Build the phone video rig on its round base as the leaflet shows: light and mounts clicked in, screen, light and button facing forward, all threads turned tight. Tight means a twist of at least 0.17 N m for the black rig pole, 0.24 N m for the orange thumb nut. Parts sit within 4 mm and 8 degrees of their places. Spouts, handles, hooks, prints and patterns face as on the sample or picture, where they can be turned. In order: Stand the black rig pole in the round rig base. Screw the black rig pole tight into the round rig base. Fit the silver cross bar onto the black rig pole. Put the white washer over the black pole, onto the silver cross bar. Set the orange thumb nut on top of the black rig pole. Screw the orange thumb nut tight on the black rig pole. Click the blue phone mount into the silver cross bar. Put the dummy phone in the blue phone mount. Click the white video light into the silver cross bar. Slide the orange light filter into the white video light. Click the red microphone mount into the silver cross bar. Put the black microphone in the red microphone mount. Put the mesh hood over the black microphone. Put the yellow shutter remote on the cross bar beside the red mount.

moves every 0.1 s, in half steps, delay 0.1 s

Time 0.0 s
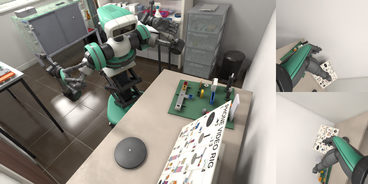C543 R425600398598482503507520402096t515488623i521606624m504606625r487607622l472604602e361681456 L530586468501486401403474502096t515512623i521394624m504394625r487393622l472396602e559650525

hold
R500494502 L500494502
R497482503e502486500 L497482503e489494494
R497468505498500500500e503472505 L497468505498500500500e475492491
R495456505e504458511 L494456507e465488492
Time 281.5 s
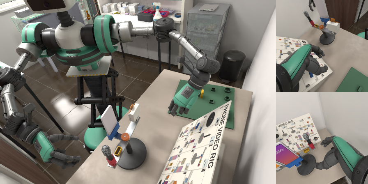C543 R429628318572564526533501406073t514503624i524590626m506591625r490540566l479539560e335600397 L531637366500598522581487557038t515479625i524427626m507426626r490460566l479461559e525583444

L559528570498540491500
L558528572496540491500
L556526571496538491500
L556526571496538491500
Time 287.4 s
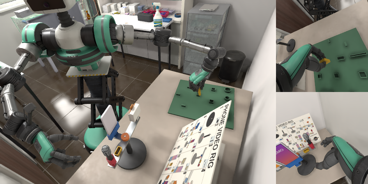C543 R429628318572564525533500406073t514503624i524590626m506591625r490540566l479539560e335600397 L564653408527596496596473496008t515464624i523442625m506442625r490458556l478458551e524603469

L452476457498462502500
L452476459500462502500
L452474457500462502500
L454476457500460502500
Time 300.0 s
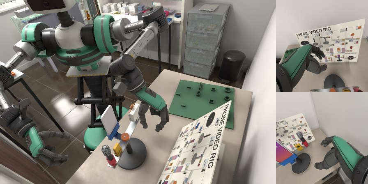C543 R418628320571568516522500402073t514503624i524590626m506591625r490540566l479539560e321596400 L498614326484595473402488517026t514474625i523433625m506433626r490460566l479461559e513562423

hold
hold
hold
hold
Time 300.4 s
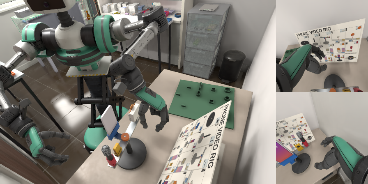C543 R418628320571568516522500402073t514503624i524590626m506591625r490540566l479539560e321596400 L498614326484595473402488517026t514474625i523433625m506433626r490460566l479461559e513562423

done
